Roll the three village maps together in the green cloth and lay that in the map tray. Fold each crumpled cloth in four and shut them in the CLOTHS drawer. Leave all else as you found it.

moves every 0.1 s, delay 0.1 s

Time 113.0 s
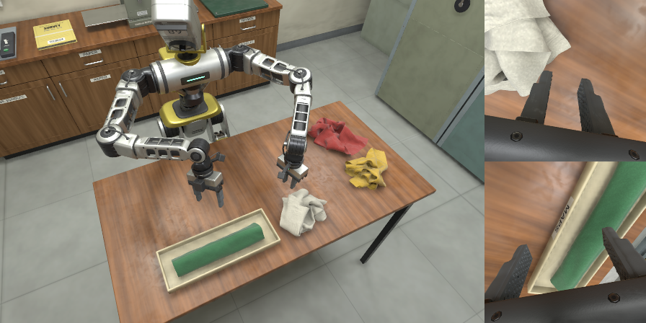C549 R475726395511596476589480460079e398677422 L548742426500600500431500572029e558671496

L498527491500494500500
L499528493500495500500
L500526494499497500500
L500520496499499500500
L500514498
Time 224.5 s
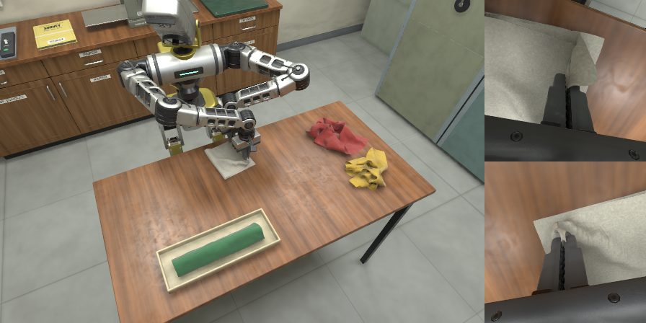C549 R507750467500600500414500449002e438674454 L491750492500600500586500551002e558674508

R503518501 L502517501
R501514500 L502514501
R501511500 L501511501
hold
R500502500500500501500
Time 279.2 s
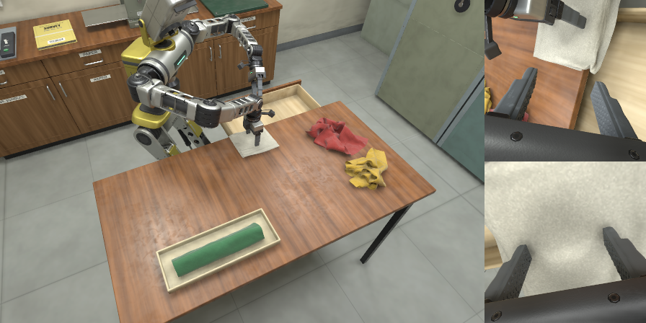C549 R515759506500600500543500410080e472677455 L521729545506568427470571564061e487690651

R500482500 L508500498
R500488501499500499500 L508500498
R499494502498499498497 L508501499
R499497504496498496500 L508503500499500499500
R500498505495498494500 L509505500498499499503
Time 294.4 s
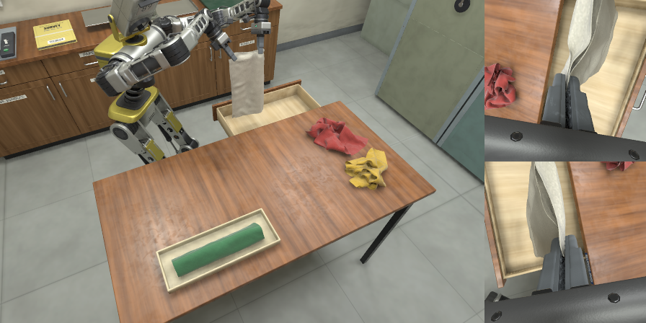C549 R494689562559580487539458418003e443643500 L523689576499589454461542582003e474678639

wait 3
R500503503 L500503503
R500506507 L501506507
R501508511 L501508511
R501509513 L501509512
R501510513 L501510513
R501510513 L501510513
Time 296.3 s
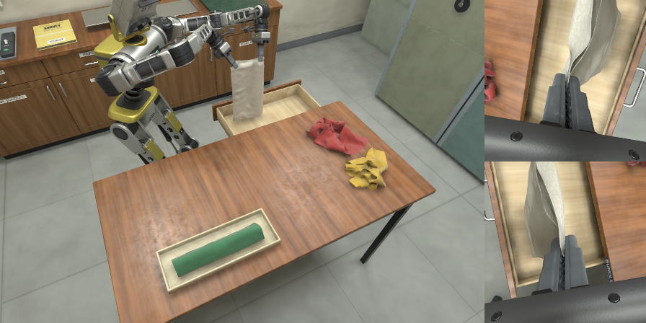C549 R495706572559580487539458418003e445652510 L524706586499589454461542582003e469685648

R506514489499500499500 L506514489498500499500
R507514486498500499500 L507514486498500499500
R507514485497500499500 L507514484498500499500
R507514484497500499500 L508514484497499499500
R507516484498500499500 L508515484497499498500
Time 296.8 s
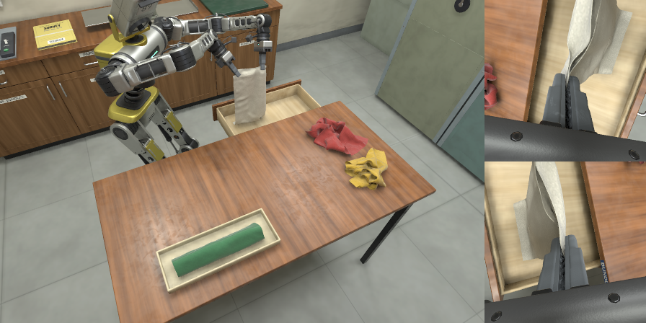C549 R499714566560579484539454420003e447655507 L527714580500587451462545581003e470689644

R508517484498500499500 L507517484498500498500
R508517484497500499500 L507517483497500499500
R508517483497500499500 L508518484497500499500
R508518483497500498500 L509518483497500498500
R508518483497500498500 L509518483497500498500
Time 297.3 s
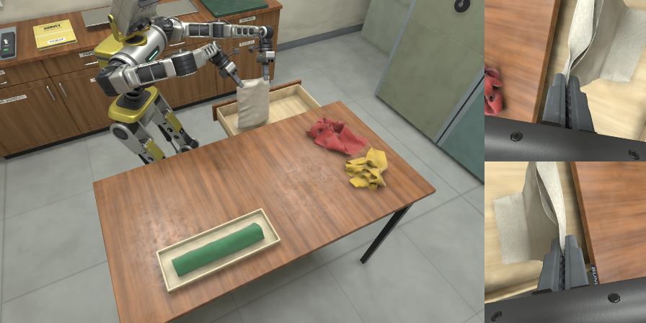C549 R503723557561576480538450422003e448658502 L532723570502584446462551578003e472694639

R508517483498500499500 L508517484
R508516484498500499500 L507516484498500499500
R507517484 L507517484
R507517485 L507517485499500499500
R507517485499500500500 L507517485499500499500
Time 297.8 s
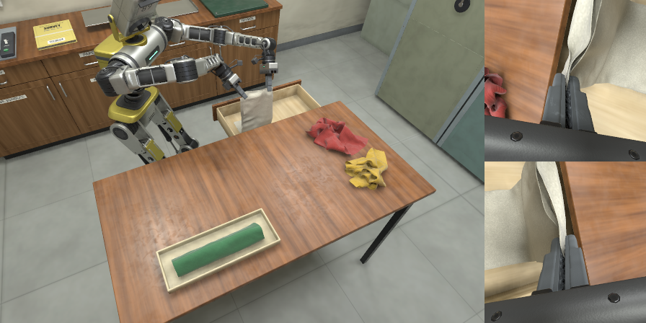C549 R507733548563574477536445425003e449663499 L536733561504582443464554576003e474698632

R507517485 L507517485499499499500
R507517486499500499500 L508517486499499499500
R507517485e501507497 L507516486
R506515487 L506515487499500500500
R506512488499500500500 L506513489
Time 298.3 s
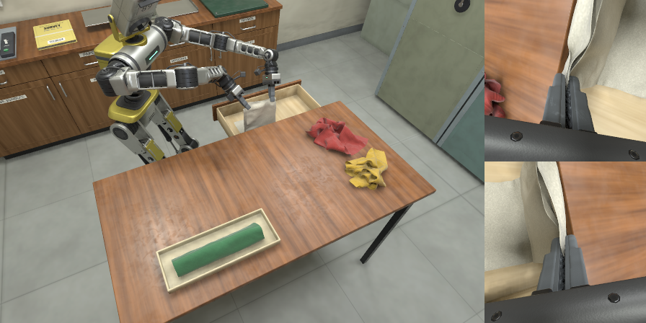C549 R511743539564573476536444425003e450668495 L540742553505581441464556574003e475701623

R504510490 L505510491499500499500
R503508494 L504508493
R502504497
L500501499
hold
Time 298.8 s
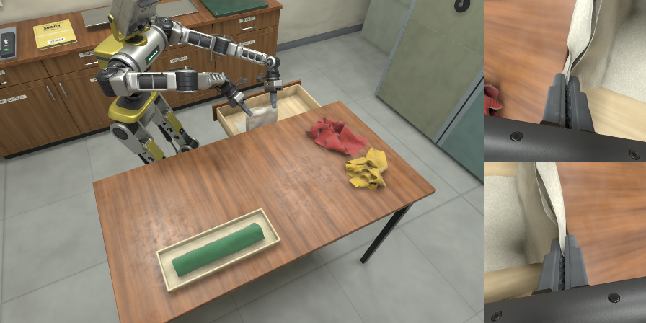C549 R513748535564573475536443426003e450670494 L542748549506580440464557574003e476703617

R499500500
hold
hold
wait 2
R500501501
R498504505 L498504505
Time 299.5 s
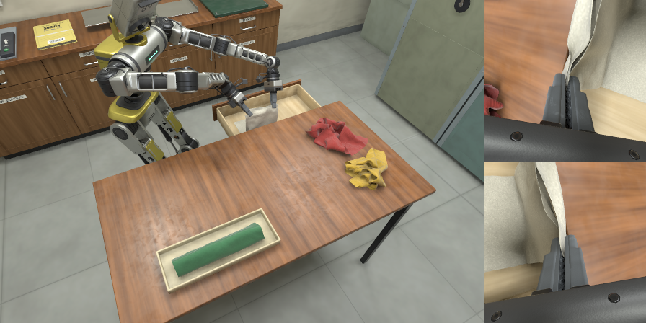C549 R513748535564573475536443426003e450670494 L542748549506580440464557574003e476703617

R495507510e501511505 L495507510
R493510514e501517505 L494510514
R493511515e501517510 L493511515
R493511515 L493512515
R493512514e500516510 L493512514501500501500
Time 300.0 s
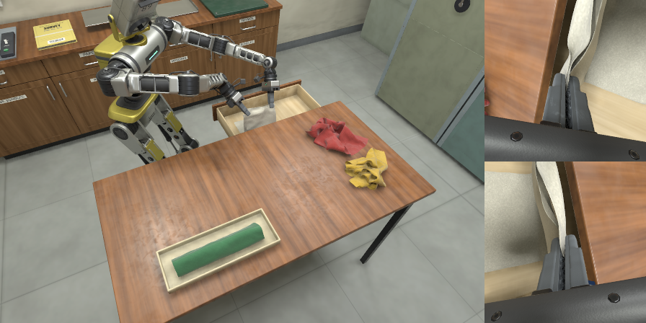C549 R510752541564573475536443426003e450676497 L539752555506580440464557574003e474705623

R493513514501500500500e499518507 L493512514
R493512514502500500500e499517507 L493512514502500501500
R494512513502500501500 L494513514
R494513513502500501500 L494513513502501501500
R494514513502500501500 L494514512502500501500
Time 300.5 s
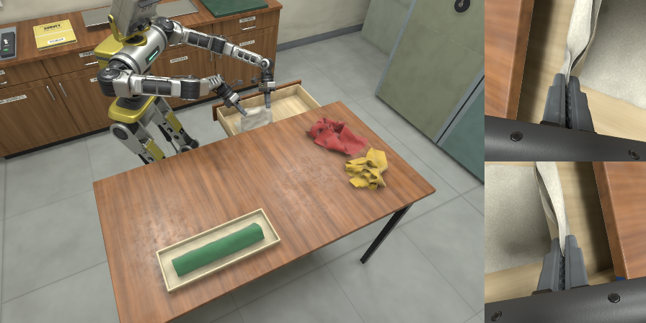C549 R507759549563574476536445425003e449685501 L536759563505582442464555575003e470708629

R494515512502500501500 L494515512502500501500
R494515512503500501500 L494515512502500501500
R494514511503500501500e497514506 L495515512503500501500
R495512509e496516503 L496512509503500501500
R496510507501499501500e496515501 L496510507
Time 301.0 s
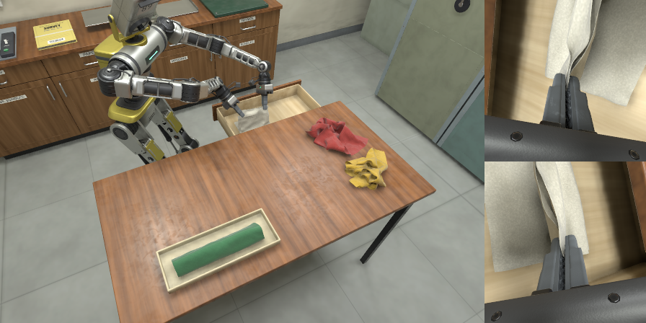C549 R503767555562576480537449422003e448691506 L532767569503584446463551578003e468710632

R498505504e498507501 L497506504501500501500
R500501501501500500500
hold
hold
R500500500
R502497497 L502496497
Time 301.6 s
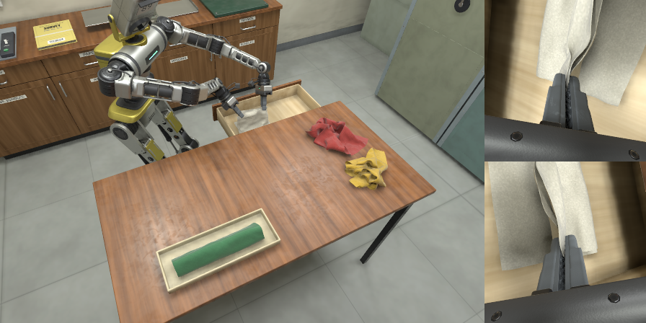C549 R503769557561577481538450422003e447695506 L532769570502585447462550578003e467711633

R505489491499500500500 L505488491499500499500
R507481485 L508481486
R510476481499500499500 L509477482499500500500
R511475480498500499500 L511475480498500500500
R510477480 L511476480498500499500
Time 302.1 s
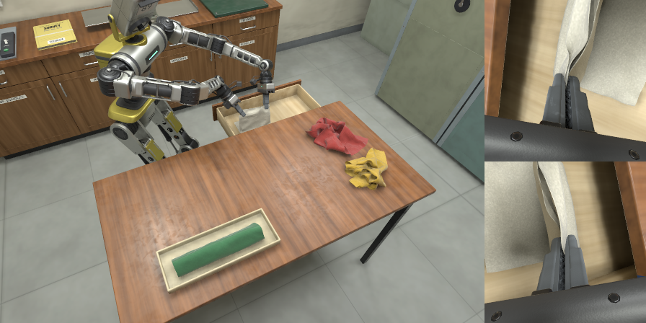C549 R506761551562576480537449422003e449690500 L535762565503584446463551577003e470708629

R510479482 L510478481
R509481483 L509482482
R508484484 L508484484501500500500
R507486484501500501500 L507485485502500501500
R507487485502501501500 L507487486
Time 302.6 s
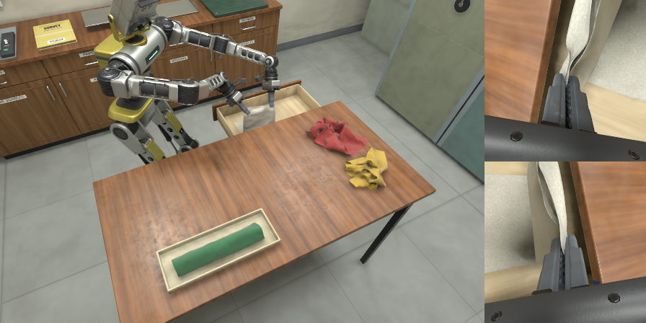C549 R511750541562575479537448423003e449682491 L540750555503583445463552577003e475703620

R507491487 L506491487502500500500
R506496489501500500500 L505496489
R505501490502500501500 L505501490502500501500
R504506491502500501500 L505506490
R504510492502500501500 L504509491502500501500
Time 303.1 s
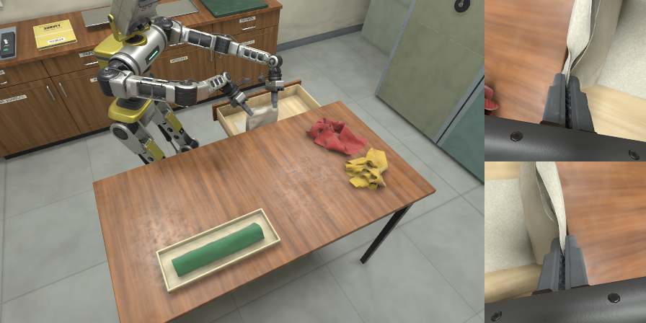C549 R514747534561577481538451421003e448679485 L543747548502585448463549579003e478698611

R503511493 L503511494
R502510494501500500500 L502510495501499500500
R501510497 L502510497
R501509499 L501509499
R500507500 L500507500
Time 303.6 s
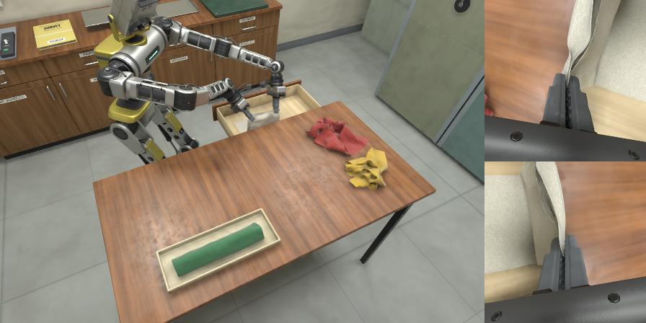C549 R516752531560578483538453420003e448682483 L545752544502586450462547579003e479698602

R500506500 L500506500
R499506502 L499506501
R497505506 L498505506
R494504512499500500500 L495504512499500500500
R492503517498500499500 L492504517498500500500
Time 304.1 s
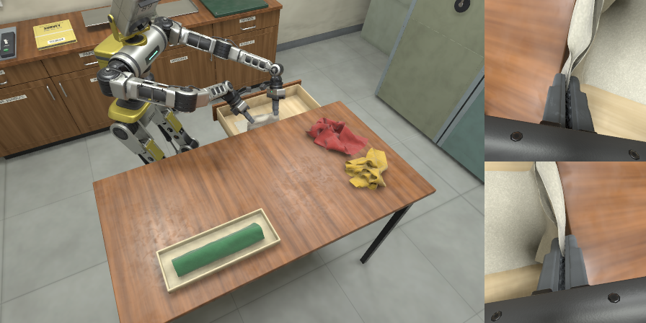C549 R515756532560578483538453420003e448685484 L544756545502586450462547579003e478699603

R490503521 L490504521498500499500
R490504522499500499500 L489504522
R490507521499500500500 L489506521499501500500
R490511520 L490510520e491512520
R490514520 L491514520e489511519
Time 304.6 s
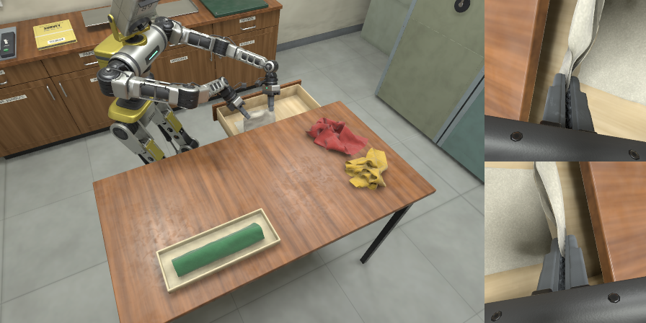C549 R510758542561577481537450422003e449687493 L539758556503585447463550578003e475705620

R490517520 L491517520
R492517517 L491517518
R493515514 L493515514
R495510510 L495511510
hold
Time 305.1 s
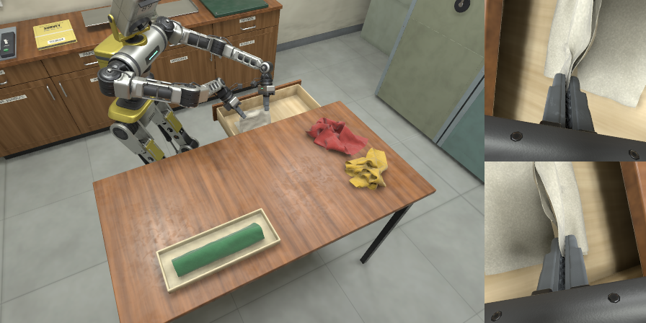C549 R505767552561577481537450422003e448694502 L534767566502585447463550578003e470710628

R499501501 L500501501
hold
hold
R497508506502500501500 L497507507502500501500
R495515513503500501500 L494515513503500502500
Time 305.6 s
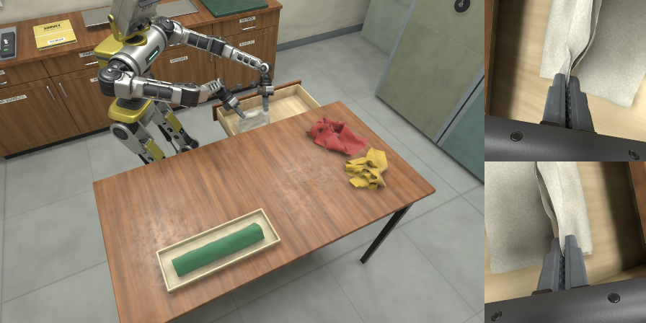C549 R505768554561577481537450422003e447695503 L534768567502585447463550578003e469710629

R494518516504500501500 L493519516504500502500
R493519516504500502500 L493519515504500502500
R494517512504500502500 L494517512504500502500
R496514509503499501500 L496515510503500501500
R497513507503499501500 L497513508503500501500
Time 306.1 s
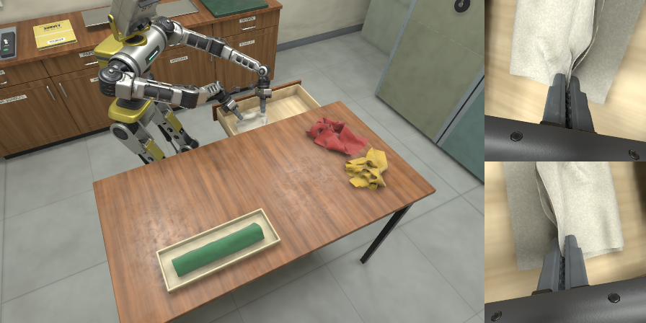C549 R502777561559580486539457419003e445701509 L530777575499588453461543581003e467712631

R496512506503500501500 L497512506503500501500
R497509505502500501500 L497509504502500501500
R499506504501500501500 L498507503
R499504502 L499504502
hold
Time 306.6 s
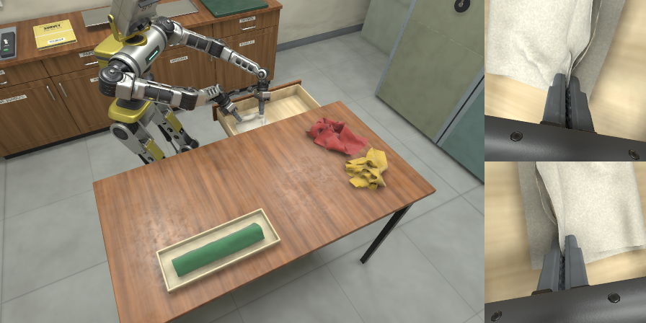C549 R500783564557581489540461417003e443705511 L529783578498590456460539583003e467714630

L500499500501500500500
hold
hold
hold
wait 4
R500500500500500500517 L500500500500500500517
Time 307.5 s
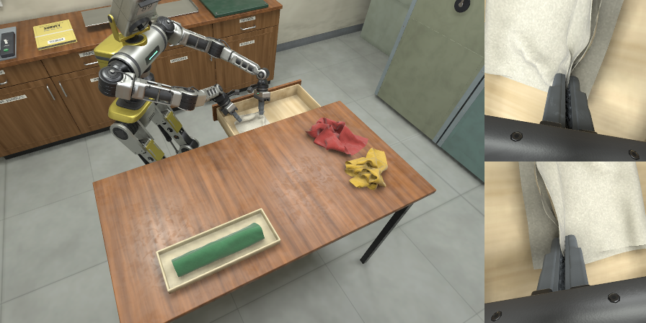C549 R500783564557581489540461417003e443705511 L529783578498590457460539583003e467714630

hold
hold
hold
R500498501500500500520 L500499501500500500520
R499496502 L499497502
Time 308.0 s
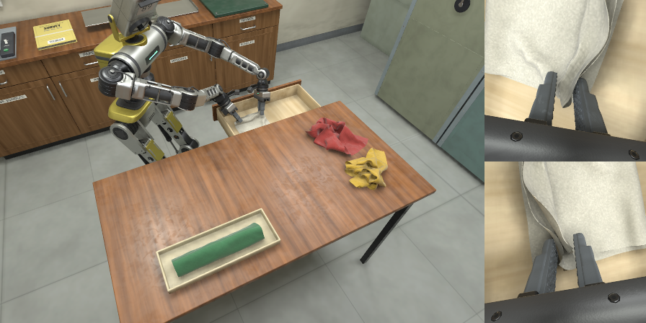C549 R500783564557581489540461417034e443705511 L529783578498590457460539583034e467714630

R499493503501500500500 L498493502
R498489503501500501500 L498489503501500501500
R497485501502500501500 L498485503502500501500
R497482501502500501500e507485493 L497481501502500501500
R498478500501500501500e507483493 L497478500
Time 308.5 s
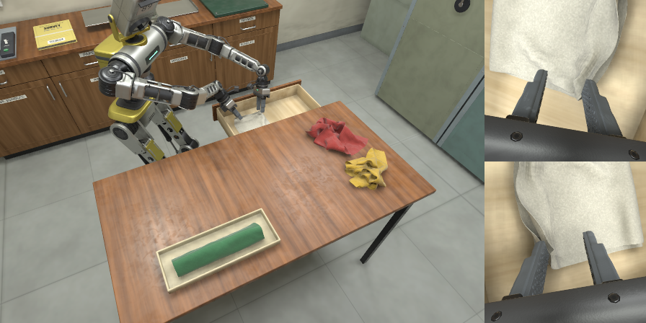C549 R499777565557582491540463416040e444702509 L528777579497591459460537584040e467712633

R499475498 L499475498
R500472494 L500472495
R500470492 L500470492
R500472492 L500472492
R500477494 L500476494
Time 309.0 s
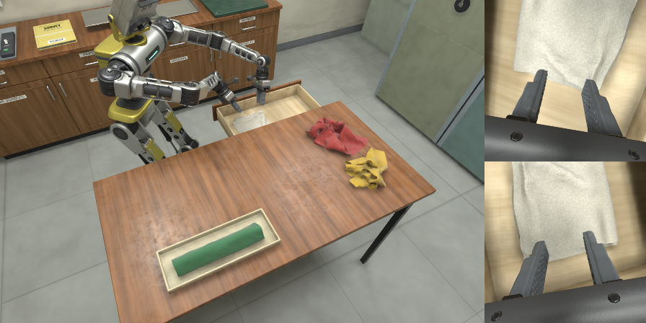C549 R498762563556582492541464416040e448693503 L527762577497591459460536584040e468706637

R501485496 L501484496
R501494498
R501498499 L500499499
hold
hold
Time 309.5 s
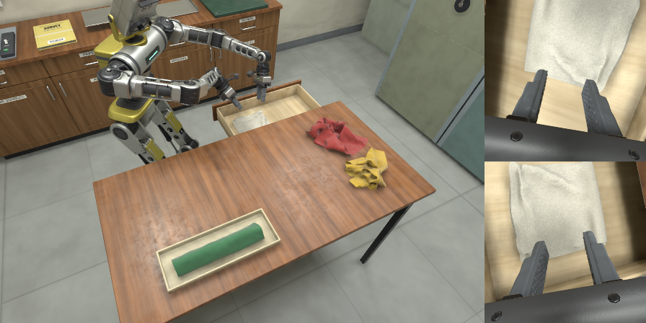C549 R499756561556582492541464416040e449689500 L527757575497591459460536584040e469704637

R499492498 L501491498
R498483495 L502482496
R498477493 L503477495
R498476491 L503477494
R497478487501499500500 L502480494500499500500
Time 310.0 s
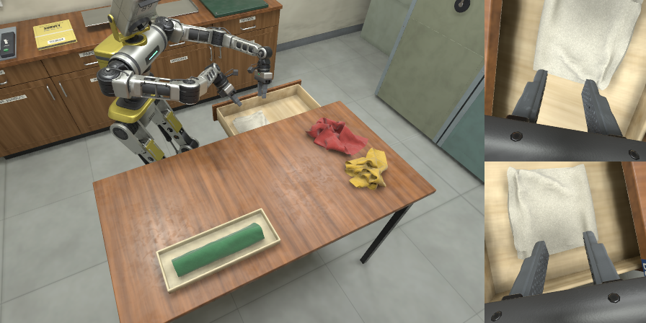C549 R498749559556582492541464416040e449685497 L528749574497591459460536584040e470702637

R495481484501497500500 L502483493499497500497
R494481479502495499500 L501484491498496499500
R494481475503493499500 L501484490497494498500
R493481471503490499500 L500485489496492497500
R491481468503488499500 L499485489495491497500
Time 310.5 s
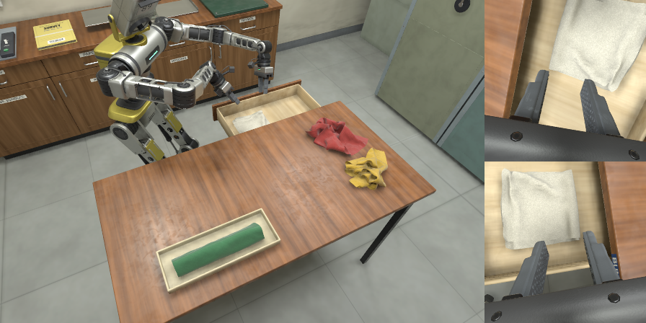C549 R495737548558582500548467419040e448677481 L529739569502590456454540579037e471699637

R490481465504487499500 L498486488494489496500
R490481462505486499500 L498486487494488496497
R489482461505485499500e462489446 L497486486494487496500
R489482460505484498497e456489449 L497487486494487496500
R488483460505483498500e452491455 L497487487493487495500
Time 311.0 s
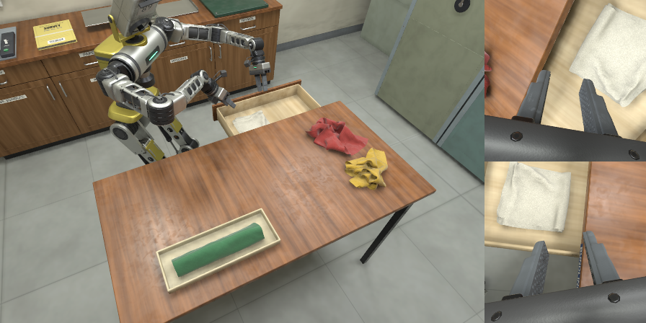C549 R489727527557579523567471432040e433671452 L528732562519584449441552563034e469699641

R488484460505483499500 L497487487493487495500
R488485460505483499500 L497490488493487496500
R488485462505484498500 L498489489493487496497
R489486464505485498500 L497490489494488496500
R490487467504485499500 L497490490494489496500
